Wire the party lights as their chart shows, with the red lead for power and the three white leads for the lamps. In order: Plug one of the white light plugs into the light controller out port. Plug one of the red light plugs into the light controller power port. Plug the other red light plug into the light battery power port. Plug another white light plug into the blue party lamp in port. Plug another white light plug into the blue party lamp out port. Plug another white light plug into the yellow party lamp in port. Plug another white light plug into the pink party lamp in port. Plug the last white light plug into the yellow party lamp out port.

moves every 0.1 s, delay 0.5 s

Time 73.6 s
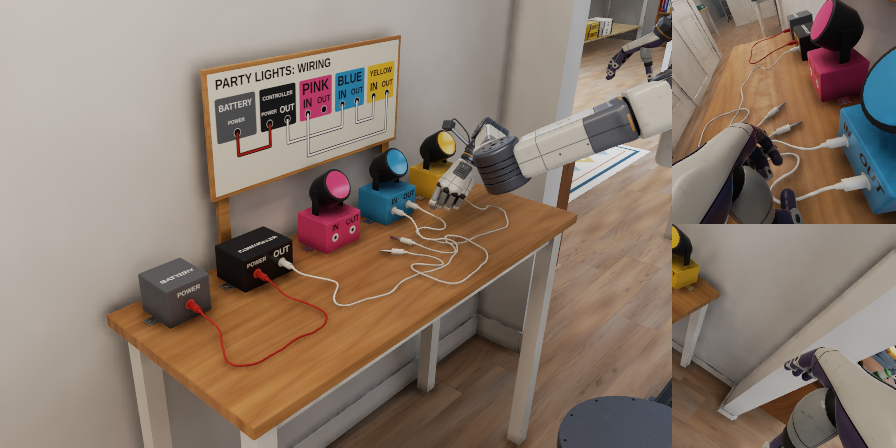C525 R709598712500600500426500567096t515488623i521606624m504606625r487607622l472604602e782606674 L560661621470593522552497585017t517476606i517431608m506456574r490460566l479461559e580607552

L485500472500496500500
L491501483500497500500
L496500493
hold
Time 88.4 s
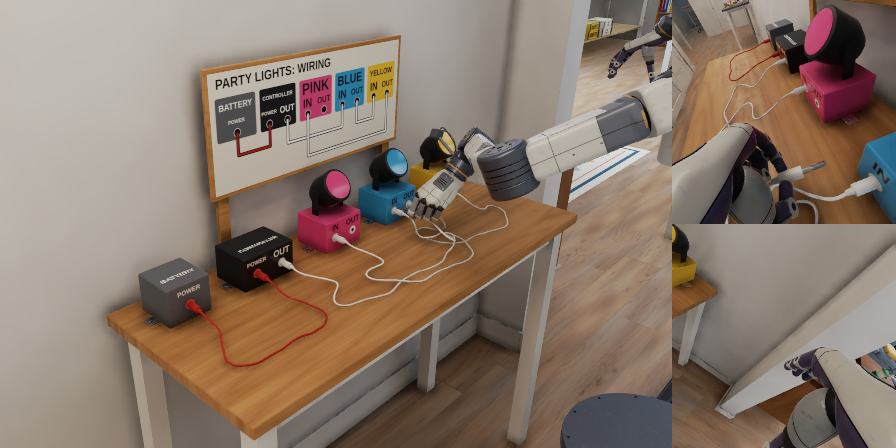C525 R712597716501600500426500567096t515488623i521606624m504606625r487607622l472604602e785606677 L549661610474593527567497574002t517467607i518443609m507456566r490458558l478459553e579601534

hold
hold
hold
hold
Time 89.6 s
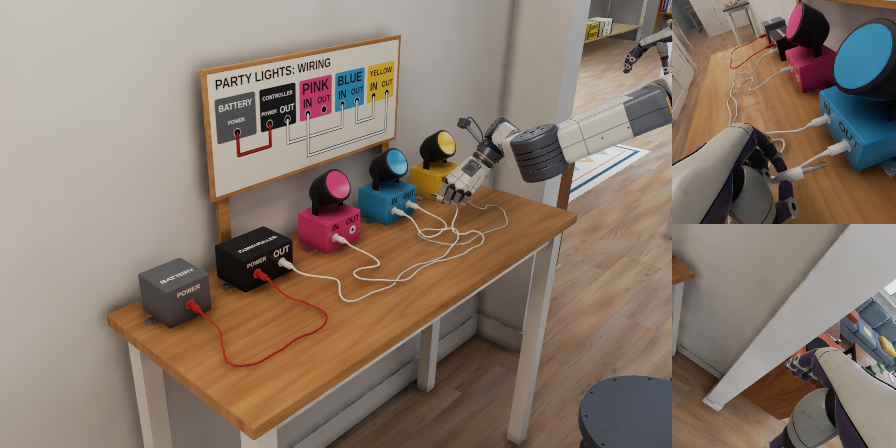C525 R731598736500600500426500567096t515488623i521606624m504606625r487607622l472604602e804606698 L568660630474593527567497574002t517467607i518443609m507456566r490458559l479459553e598601555

L527502537
L531502542e508510543
L532501543e510507545
L532501544e513507546
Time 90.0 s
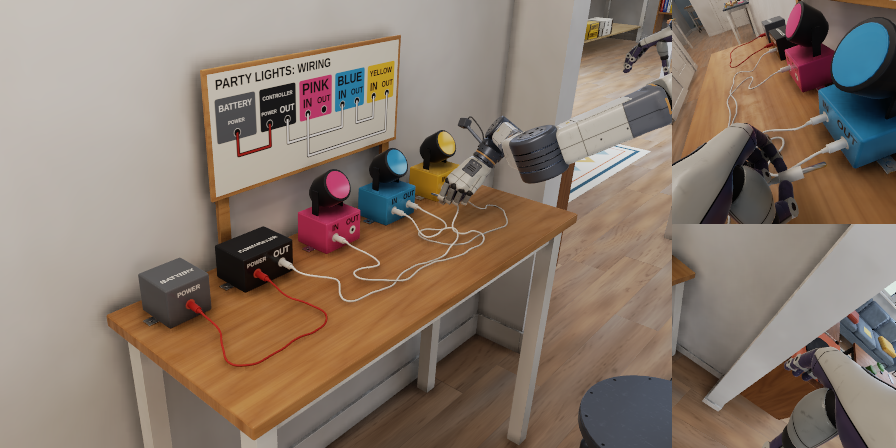C525 R731598736500600500426500567096t515488623i521606624m504606625r487607622l472604602e804606698 L570660631474593527567497574002t517467607i518443609m507456566r490458559l479459553e599601556

L531503543e516508545
L528508541e519508542
L523514537501500499500e520508537
L515519528
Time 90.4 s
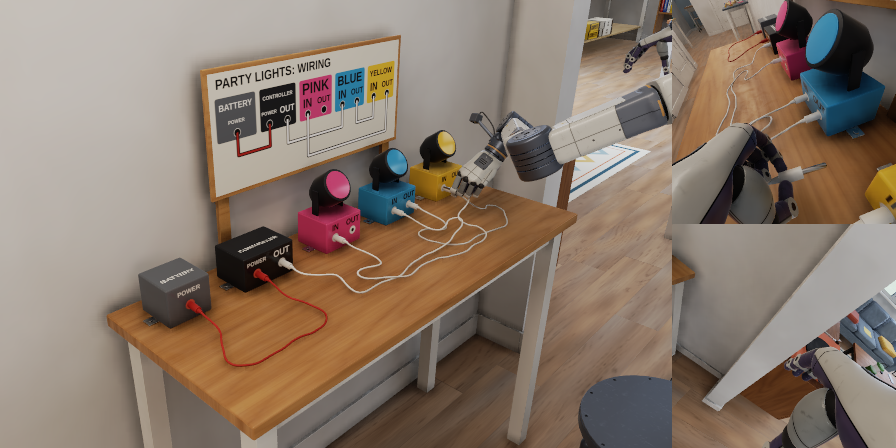C525 R731598736500600500426500567096t515488623i521606624m504606625r487607622l472604602e804606698 L581661646474593527567497575002t517467607i518443609m507456566r490458559l479459553e601606570

L508519517
L503511508t501497499i501506497
hold
L499500500
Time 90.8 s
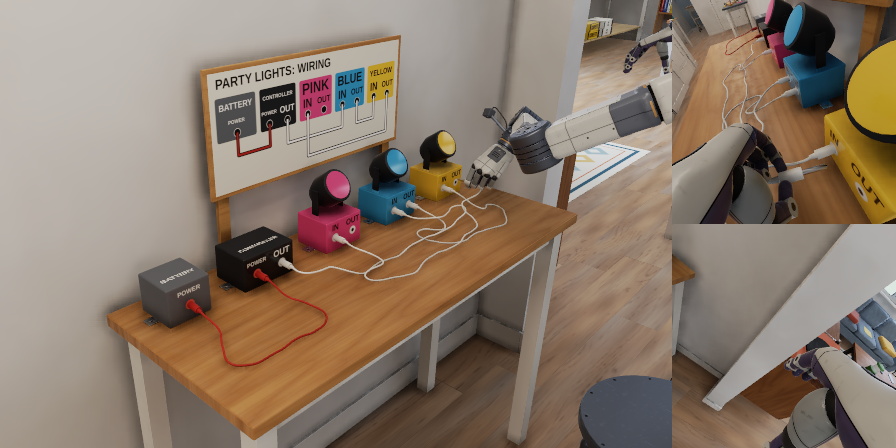C525 R731598736500600500426500567096t515488623i521606624m504606625r487607622l472604602e804606698 L593663664474593527567497575002t517466607i518443609m507456566r490458559l479459553e607609588

Li501505497
hold
hold
L498500501499496500500
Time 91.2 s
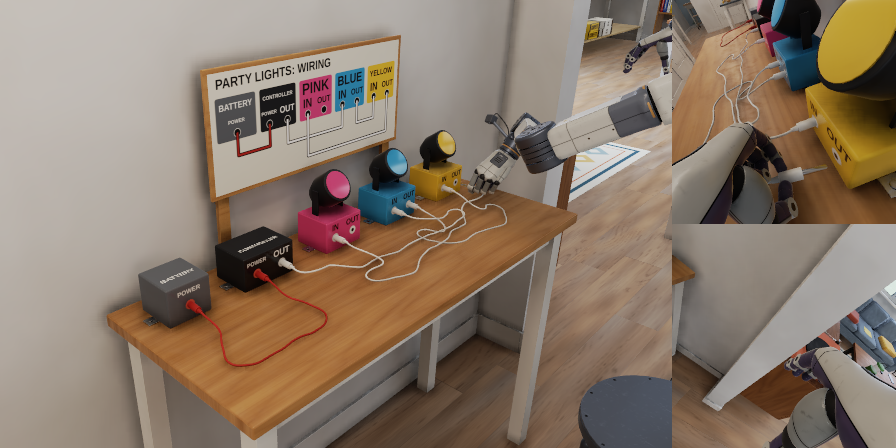C525 R731598736500600500426500567096t515488623i521606624m504606625r487607622l472604602e804606698 L596669671475593527567496575002t517467607i518443609m507456566r490458559l479459553e613611597

L496500503499492500500
L494499505499492500500
L494499506500495500500
L493499506
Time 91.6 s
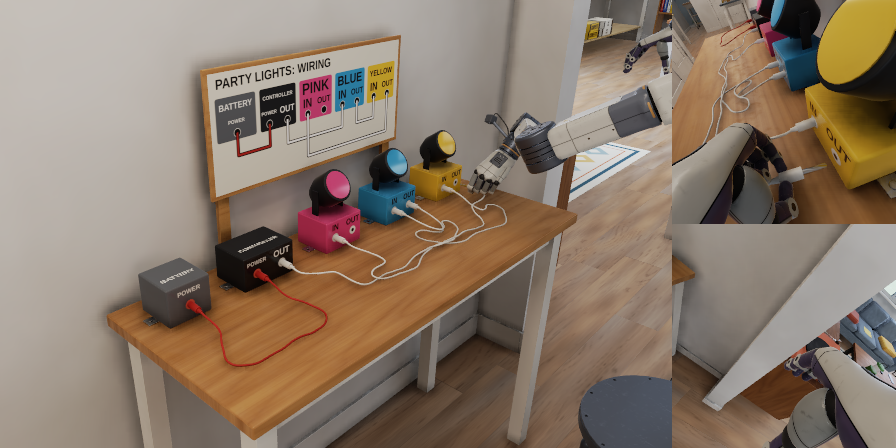C525 R731598736500600500426500567096t515488623i521606624m504606625r487607622l472604602e804606698 L596669671475593528567496574002t517467607i519443609m507456566r490458559l479459553e613611597

L494500506
L496500504
L496500503500500500500t502496498i501506497
Lt502495497i501507496m500499499r500499498l500500499
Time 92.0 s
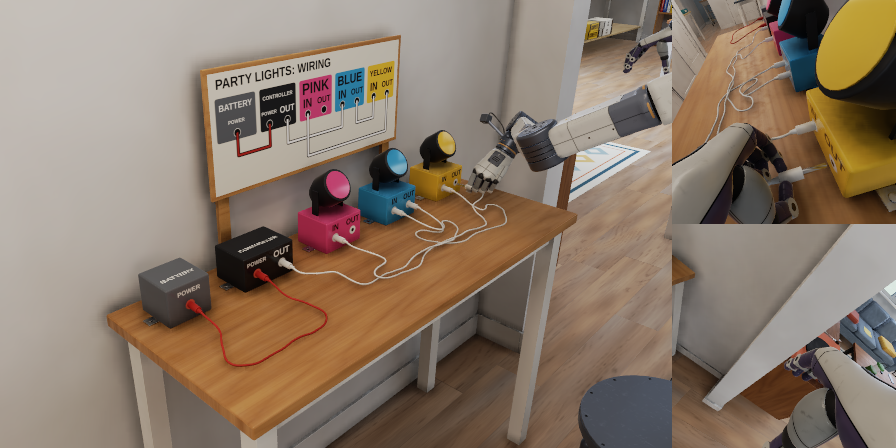C525 R731598736500600500426500567096t515488623i521606624m504606625r487607622l472604602e804606698 L594669672472593524560497580002t517467607i519443609m507456566r490458559l479459553e615611600

Lt502494497i501508496m500499498l500500498
Lt503493497r500499498
L499500501t503491496i502510494m500500498r500499498l500499499
L501500499
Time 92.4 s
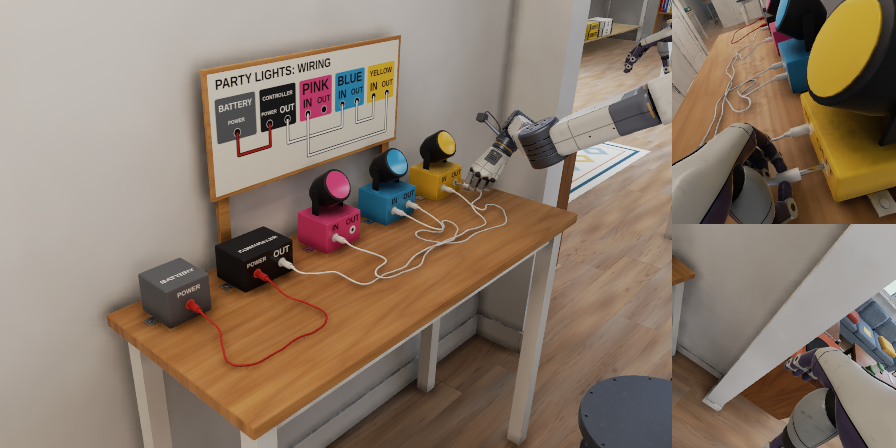C525 R731598736500600500426500567096t515488623i521606624m504606625r487607622l472604602e804606698 L592669673472593524559497581002t516467607i519443608m507456566r490458559l479459553e616611602

L503501497i502510495
L504501495t502493497i502509496
L504501495t501495498i501506497m500499499l500500499
L503500497t501497499i501505498m500499500l500501500
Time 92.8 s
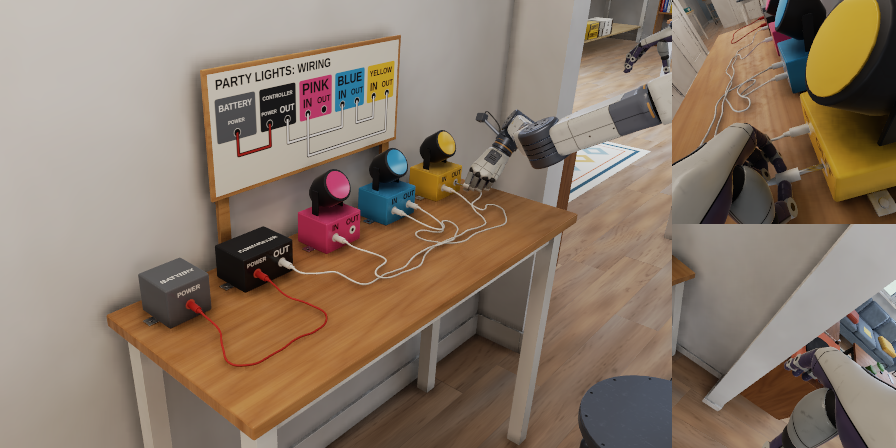C525 R731598736500600500426500567096t515488623i521606624m504606625r487607622l472604602e804606698 L592669673472593524559497581002t516466606i518443608m507455564r490457557l478459552e616611602

Lm500500501r500501501
L500500500t500497498m500501502l501501502
Li500504497m500501502r500501502
Lm500501502
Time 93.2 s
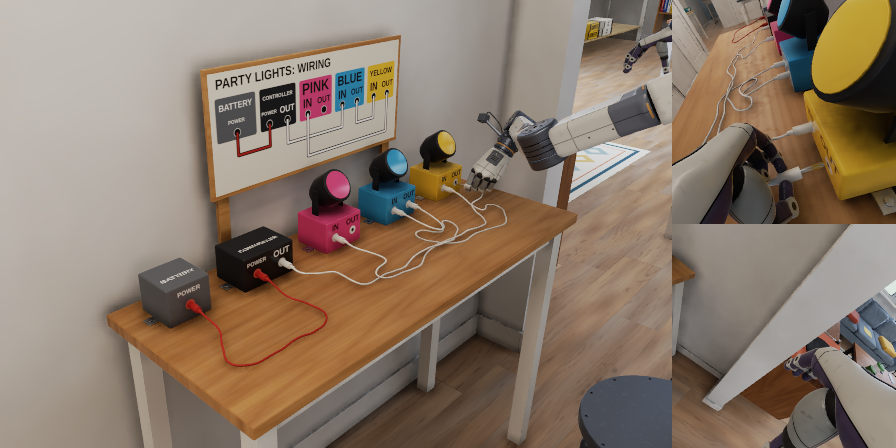C525 R731598736500600500426500567096t515488623i521606624m504606625r487607622l472604602e804606698 L593669672472593524559497581002t518467607i519444608m507455563r490457556l478458551e616611601

L499500500499502499500m500500502l500500501
L498500500498505497500r500500501
L496500502498505497500t501496498i501505497
L495500504
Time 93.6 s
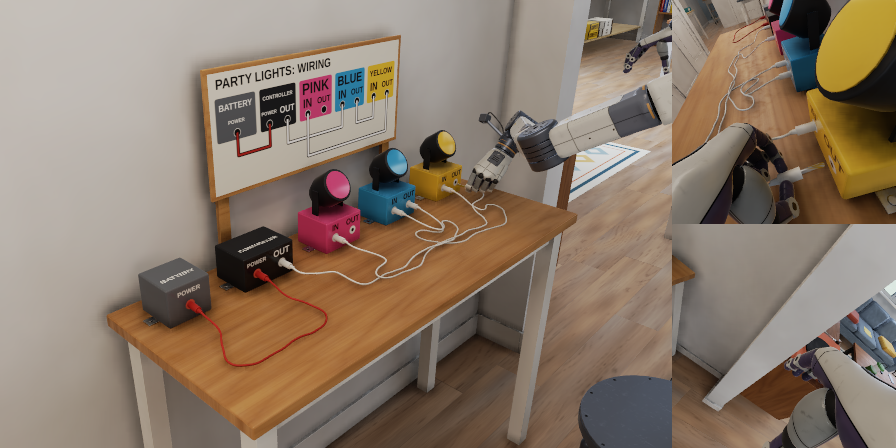C525 R731598736500600500426500567096t515488623i521606624m504606625r487607622l472604602e804606698 L594669672472593524559497581002t518467607i519443609m507455564r490458557l478459552e616612600

L495500505m500500499r500500499l501500499
L495500505e500495506
L497500504i501506497
L497500503t501495498i501507497m500500498r499499499l500499499
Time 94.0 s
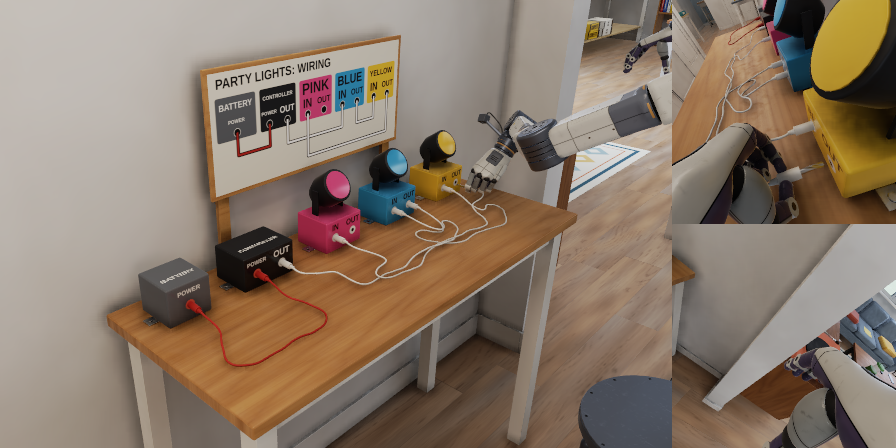C525 R731598736500600500426500567096t515488623i521606624m504606625r487607622l472604602e804606698 L593669672476594523563497578002t518467607i518443608m507456566r490458559l478459553e615611600

Lt502493497i502508496r499499498
Lt502492496i502509495m500499498
Lt502491496i502510495l500500499
L498500501t502491496i501511494r500500499
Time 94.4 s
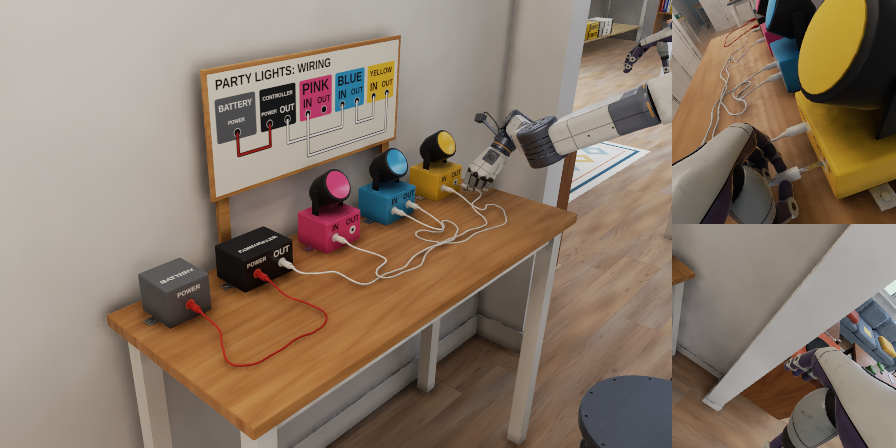C525 R731598736500600500426500567096t515488623i521606624m504606625r487607622l472604602e804606698 L592669673477595523563497577002t517466606i518443608m507456565r490458558l479459552e615610601

L500500500
L502500497
L504500496
L505500495t502493497i502508496
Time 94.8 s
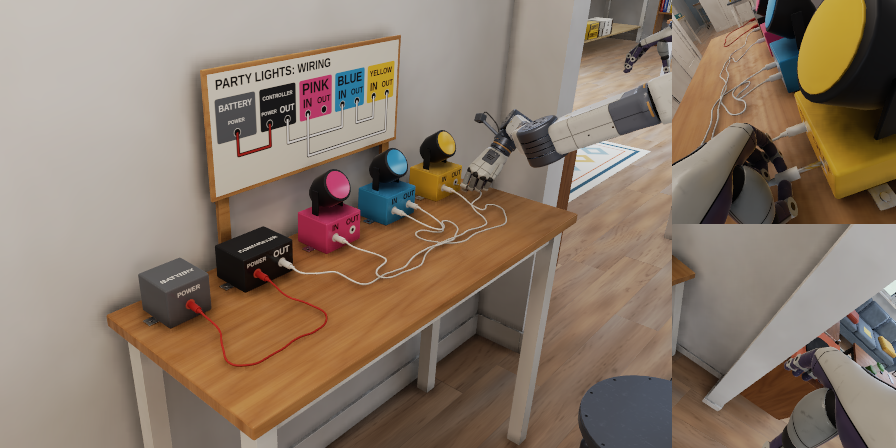C525 R731598736500600500426500567096t515488623i521606624m504606625r487607622l472604602e804606698 L592669673477594523563497577002t517466606i519443608m507455563r489457557l478458551e615610602

Lt501497499i501505498
hold
Lm500500501r500500501l501500501
Lm500501501
